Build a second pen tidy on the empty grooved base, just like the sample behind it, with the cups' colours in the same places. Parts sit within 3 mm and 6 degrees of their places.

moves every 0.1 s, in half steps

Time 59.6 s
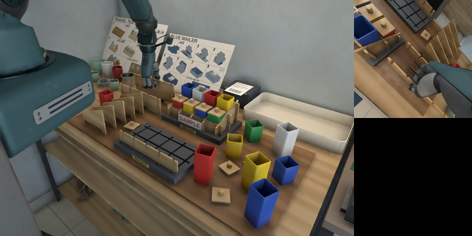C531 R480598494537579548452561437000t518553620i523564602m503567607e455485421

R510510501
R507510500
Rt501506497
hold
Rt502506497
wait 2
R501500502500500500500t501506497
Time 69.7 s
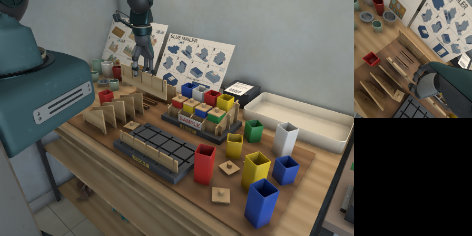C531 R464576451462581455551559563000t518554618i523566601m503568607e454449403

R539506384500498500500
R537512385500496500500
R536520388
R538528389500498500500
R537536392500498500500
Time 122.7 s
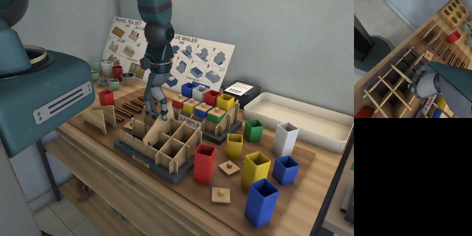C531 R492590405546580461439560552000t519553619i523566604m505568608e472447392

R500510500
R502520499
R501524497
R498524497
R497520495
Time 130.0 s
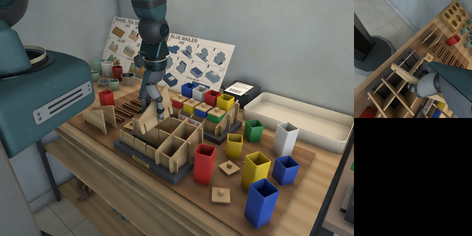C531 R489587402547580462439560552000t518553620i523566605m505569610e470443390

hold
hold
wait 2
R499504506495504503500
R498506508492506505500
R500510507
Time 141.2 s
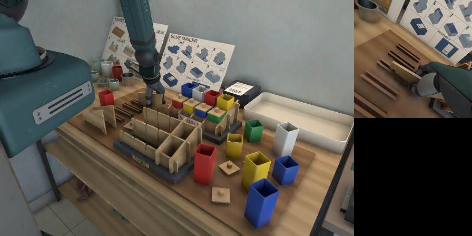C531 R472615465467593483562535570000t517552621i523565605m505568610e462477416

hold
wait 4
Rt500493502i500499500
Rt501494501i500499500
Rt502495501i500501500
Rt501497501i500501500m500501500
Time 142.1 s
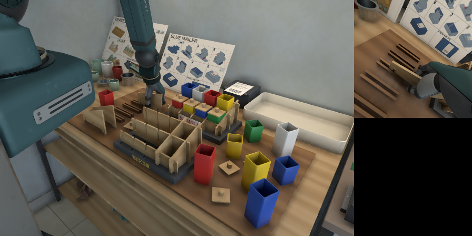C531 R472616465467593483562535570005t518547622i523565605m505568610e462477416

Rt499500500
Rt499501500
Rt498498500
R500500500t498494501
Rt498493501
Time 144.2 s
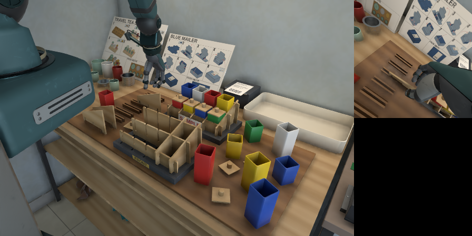C531 R473590465463588472560546566015t515537624i523566605m505569610e460459409

R499468503484500505500i500499500
R501488502494500502500
hold
hold
Rt514505499i500513500m500514501
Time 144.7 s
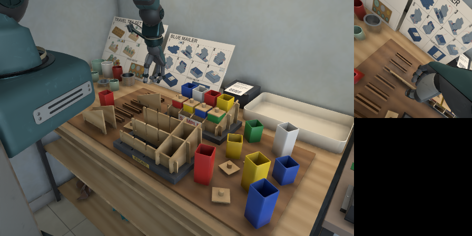C531 R473586465460585466559552562015t515537624i523565605m505569610e459459409

Rt538520491
Rt547535476m500512501
Rt534547462i500506500
Rt513540464
Rt501525476
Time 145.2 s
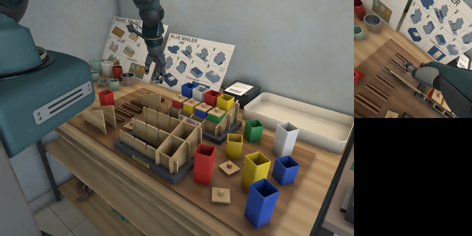C531 R473586465460585466559552562000t569584589i523580605m505584611e459459409

Rt496510492
Rt496504499
Rt497502500
R501498497500498500500i500490494m500490494
R505488482497488499500i500493495m500493495
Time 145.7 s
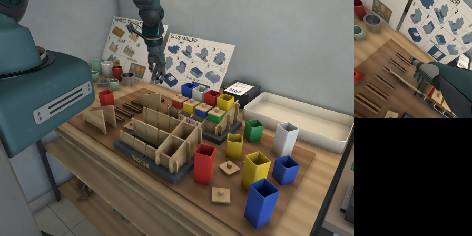C531 R473586465461585465558552562000t564596580i523578604m505581610e459459409

R515478464496476498500t499500500i500493496m500493495
R525476443496462498500t499500500i499494496m500493496
R529480428495452496500t498501500i499493496m500492495
R531484420495446496500t496502499i500494496m500493496
R532488417493444497500t501499500i500500501m500500501
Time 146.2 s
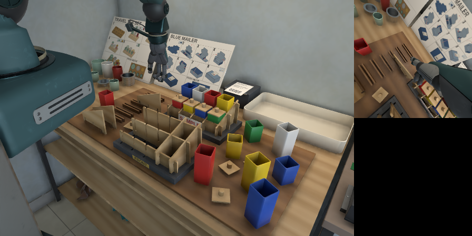C531 R479581449478585452535553577000t562597580i522566596m505568601e462451402

R533490416493444497500
R535492418493444497500
R535494418494442499500
R533496419494442499500
R532498417494444499500
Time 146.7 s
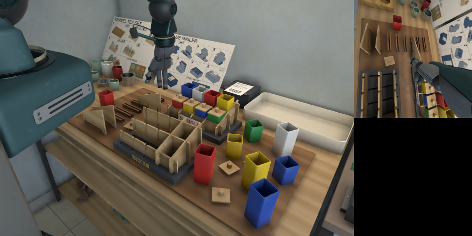C531 R489579427508582444494557582000t564595580i522568598m505570604e466444393

R533500419494444499500
R533502416494444502500
R535504418494444502500
R533508419496444501500
R529510424497446502500
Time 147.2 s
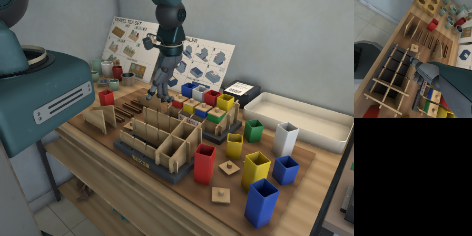C531 R498580406535580452455560567000t564595580i522568598m505570604e472440385

R523516437497456502500
R518520457498470501500
R509516477498484501500
hold
hold
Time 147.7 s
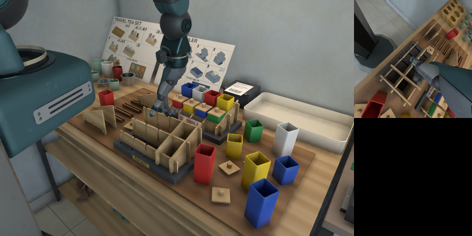C531 R502583396545580460440560553000t564595580i522568598m505570604e476441382

hold
Rt505490506
Rt503491504
Rt511486506
Rt526469506
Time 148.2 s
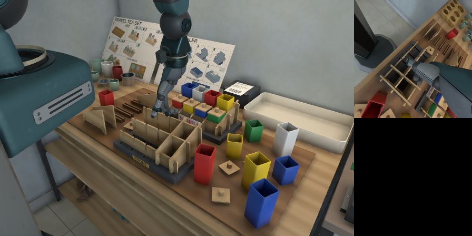C531 R502583396545580460440560553000t573583586i522568598m505570604e476441382

Rt525468506
Rt518467504
Rt508472505
Rt504473504
Rt502473503
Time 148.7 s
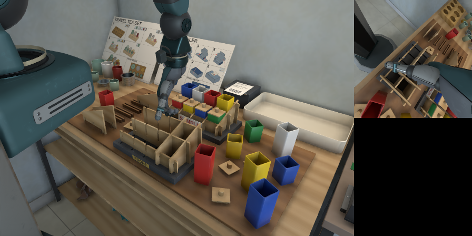C531 R502583396545580460440560553016t596538594i522568598m505570604e476441382

Rt498476504
Rt497478503
Rt495476502
Rt492476502
Rt488482505
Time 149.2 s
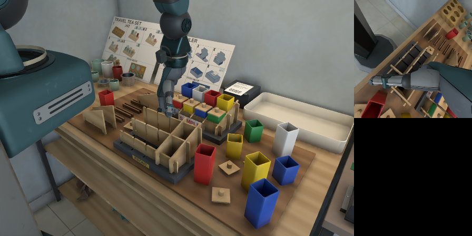C531 R502583396545580460440560553057t589497600i522568598m505570604e476441382

Rt487489507
Rt487494508
Rt484496509
Rt484498508
Rt484499507
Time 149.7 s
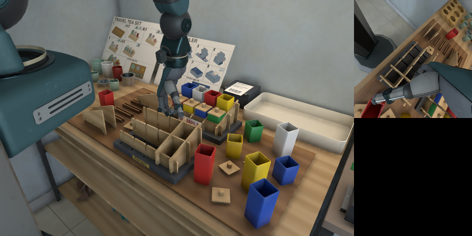C531 R502583396545580460440560553066t565488613i522568598m505570604e476441382

Rt483498507
Rt481498506
Rt481500505
Rt482501504
Rt482501503
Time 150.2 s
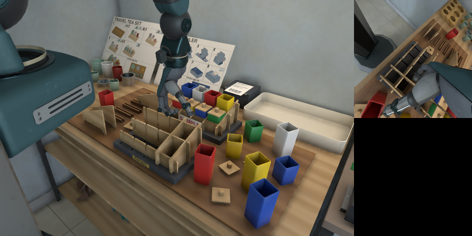C531 R502583396545580460440560553067t536487622i522568598m505570604e476441382

Rt481501502
Rt482501501
Rt489501500
hold
hold
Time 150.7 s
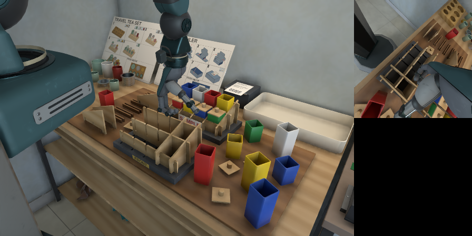C531 R502583396545580460440560553066t516488623i522568598m505570604e476441382

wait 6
Rt500511502
Rt499523502
Rt498536503
Rt499533500
Rt501527499
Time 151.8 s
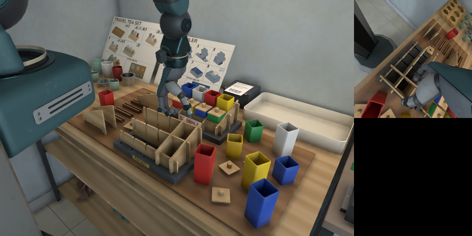C531 R502583396545580460440560553038t514516626i522568598m505570604e476441382

Rt501516498
hold
hold
hold
R500516500t500501500
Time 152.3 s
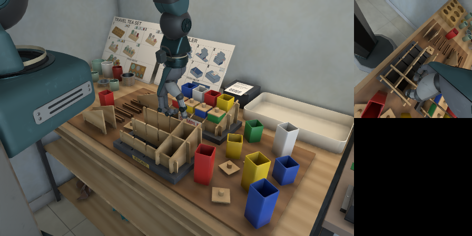C531 R502583396545580460440560553017t515537624i522568598m505570604e476441382

R500532500
R502542499
R502540499
R500538500
R500536500
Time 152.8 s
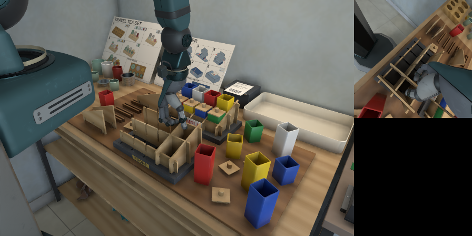C531 R503593396545580460440560553016t515538624i522568598m505570604e481449387

R498530501
R498522501
R498512501
hold
hold
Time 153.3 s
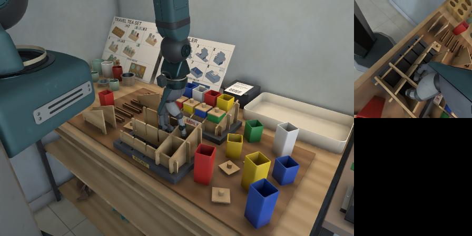C531 R502598396545580460440560553016t515538624i522568598m505570604e483453389

hold
Rt504520492i500492503m499491503
hold
Ri500492503m500491503
Rt502509495i499492502m500491502
Rt503514491i499492502m501491502
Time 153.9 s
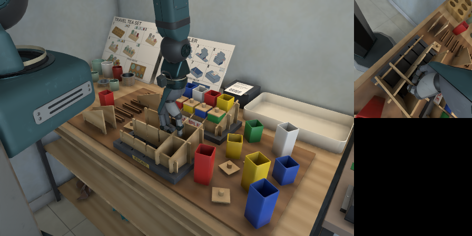C531 R502598396545580460440560553000t518548621i522559603m504561608e483453389

Ri499492502m501491502
Rt502518490i500491501m501491501
Rt500519490i500491501m500490501
Rt499521489i499491501m499490501
hold
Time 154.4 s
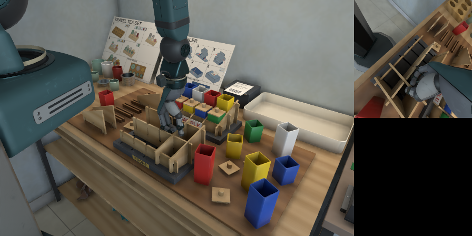C531 R502598396545580460440560553000t519541623i523554606m504555611e483453389

R505500497
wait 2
R504500499
R503500501502500499500
R503500501502498499500
R501500502
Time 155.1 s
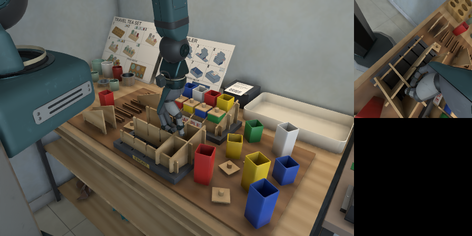C531 R502598396546580461440560552000t519539623i522553606m503553612e483453389

R499500503500498500500
R499500503500498500500
hold
hold
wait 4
R498498501500498500500
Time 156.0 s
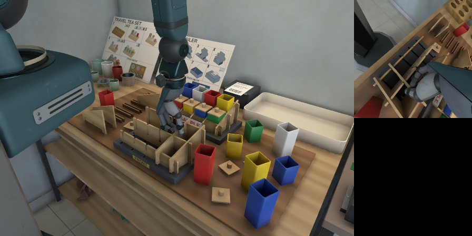C531 R501598397546580461439560552000t519539623i522552606m503553612e482453390

R498498504500496500500
R498500504500496500500
R498500504500496500500
R495500503
R495500503500496500500
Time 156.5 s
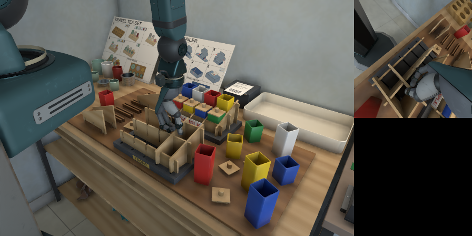C531 R500598398547580462437560550000t518539623i522552606m503553612e482453390

R495500503500496500500
R496500505500496500500
R496500505500496500500
R496500505
R495500503500498500500
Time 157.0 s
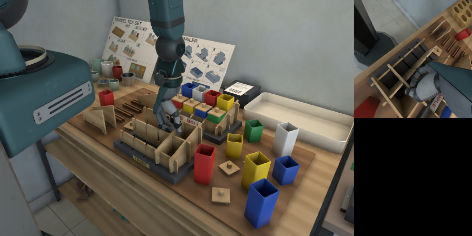C531 R500598399548580464436560548000t518539623i522552607m503552612e481453391

hold
hold
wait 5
R498500504500498500500
R498502504
R497502502
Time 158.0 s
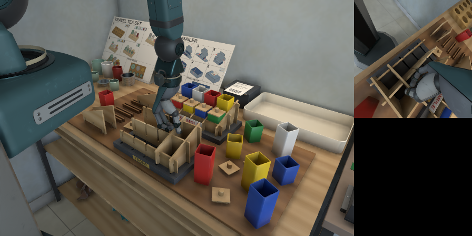C531 R499598399549580465435560546000t518539623i522551607m503552612e480453392

R497502502
R497504502500500500500
hold
R498506501t501527488m501494499
R498506501t500527487i499494500m501493498
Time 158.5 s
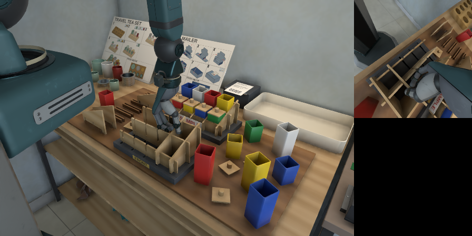C531 R499598399549580465435560546000t518538624i522551606m503552612e481453392

R498506501t499527487m502492498
Rt498528487i499494500
R498504501500500500500t497529486i500494500m501492497
Rt496530486m499491496
hold
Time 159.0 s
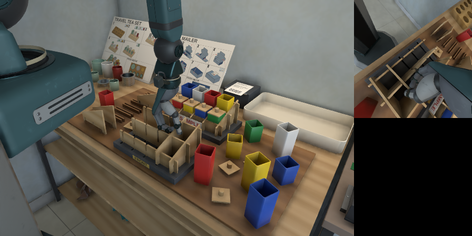C531 R499599400549580465435560546000t517535624i522548607m506551613e481454392

hold
hold
hold
hold
R502502499500500500500
R502504499
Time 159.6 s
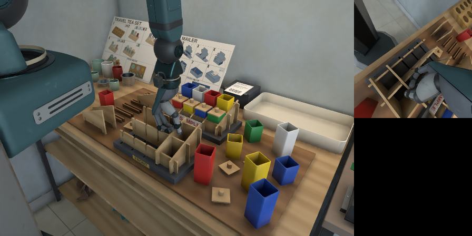C531 R499599400549580465435560546000t516535624i522548607m504549612e481454392

R502504496500502500500
R502504496
R503504498
R503504498
R502504499
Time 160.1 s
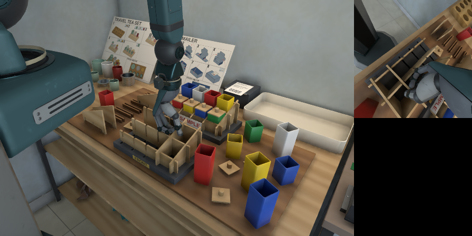C531 R499600399549580464436560547000t516534624i522548607m504550612e481455392

R502506499
R502506499
R502506499
hold
hold
R501506497
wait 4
Rt498491500i500499500m500499500
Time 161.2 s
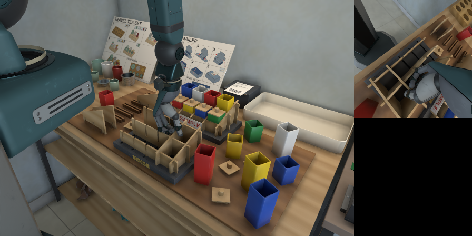C531 R499600399548580464436560547000t516534624i522548607m504549612e482455393

Rt497485499
Rt497484498
Rt498488499i500501500m500501500
Rt501501501
Rt502508501
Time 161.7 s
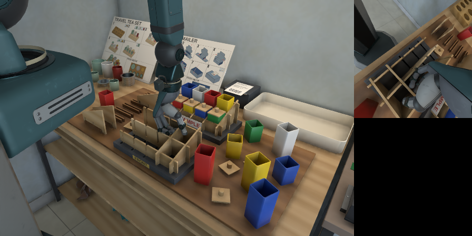C531 R499601399549580464436560547015t513518623i522547607m504549612e482456393

Rt502509501
Rt501506500
hold
hold
R499498503500504500500t500501500
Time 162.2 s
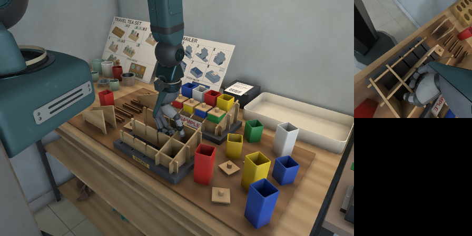C531 R499601399549580464436560547006t515527624i522548607m504549612e482456393

R499496503500508500500
R498492504500508500500
R498486504500508500500
R498470501
R500452500
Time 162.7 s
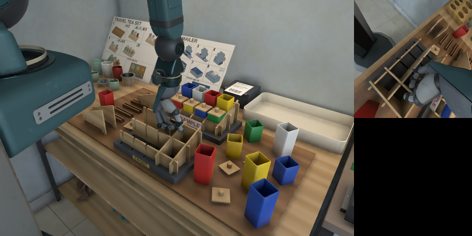C531 R499596400546580462439560551006t515528624i522548607m504549612e480453392

R500440500
R500436500
R500442500
R500452500
R500472500
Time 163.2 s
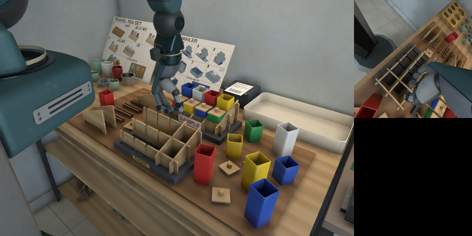C531 R499583400547580462439560551006t515528624i522548607m504549612e474441384

hold
hold
hold
hold
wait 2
Rt529514497i502523500m500526501
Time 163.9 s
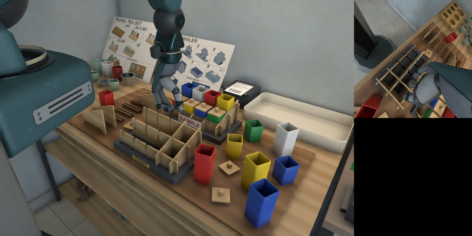C531 R499581400546580462439560551006t515528624i522548607m504549612e473440384

R502500499t548533484i501532499m500531500
Rt547550468i502526498
Rt522554458i499511498m501510498
Rt502537470i499504499m501507499
Rt495517486i499502499
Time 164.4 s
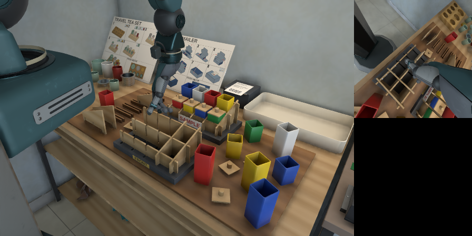C531 R499581400546580462439560551000t571584588i524579606m504580611e473440384

Rt495507496
Rt497502499
Rt498502499
R497494509500508500500i500494496m500493495
R490486528500520500500t499501500i500493495m500492495
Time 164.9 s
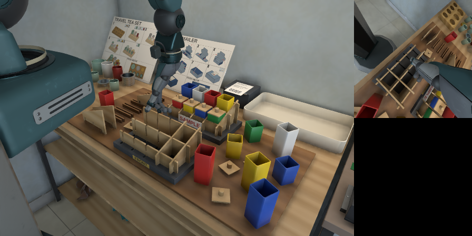C531 R499581400546580461440560552000t564596580i523579604m505582610e473440384

R483482551500536500500t498501499i500492496m500492495
R475488571500552500500t496502499i500493496m500492496
R473496582500562500500t495502499i499493495m500492495
R470502586500564500500t495502499i499494496m500493495
R470506586500564500500t504498501i500500501m500499501
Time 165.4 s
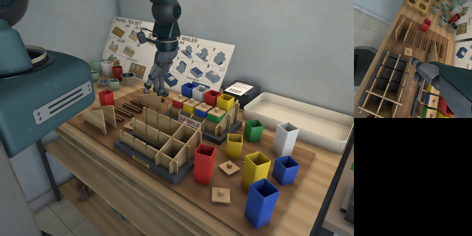C531 R492579418523580444469560573000t559598579i522567596m505569601e468443391

R470508586500564500500
R470510586500564500500i500502502
R469512585502562499500
R469514585502562499500
R469516585502562499500
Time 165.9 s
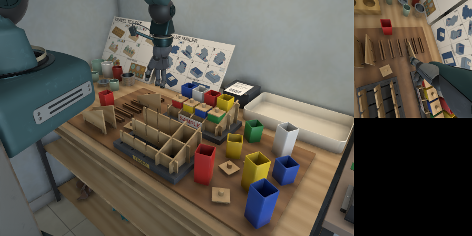C531 R482581440489580440514561578000t564596580i522568598m505570604e464451401

R472520585502562499500
R471524584502562499500
R475528571502554499500
R480530554500540500500
R489524534502524499500
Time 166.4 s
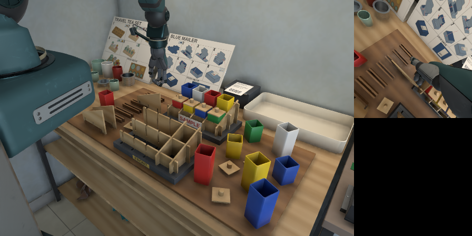C531 R475587459464580451548560564000t564596580i522568598m505570604e462463410

R494512513502512499500
hold
hold
hold
Rt504490505
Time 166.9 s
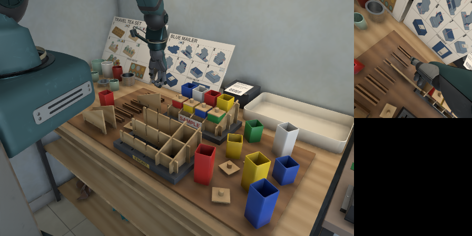C531 R474590462460580455553560560000t564596580i522568598m505570604e461464411

Rt502492504
Rt512485506
Rt526469507
Rt525468506
Rt518467505
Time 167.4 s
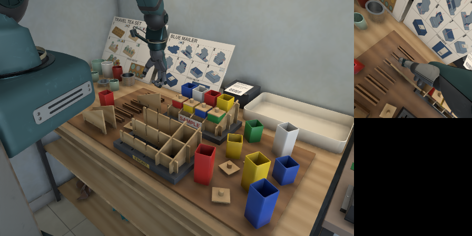C531 R474589462460580455553560560000t584571589i522568598m505570604e461464411

Rt508471505
Rt504472505
Rt499472506
Rt495473506
Rt493473505
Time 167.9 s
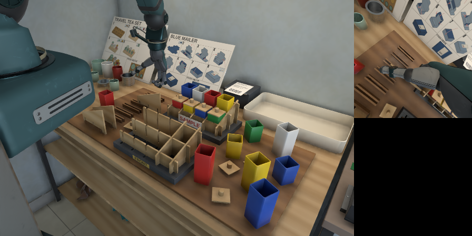C531 R474589462460580455553560560033t594521599i522568598m505570604e461464411

Rt493473502
Rt492479502
Rt489486504
Rt486492507
Rt484495509
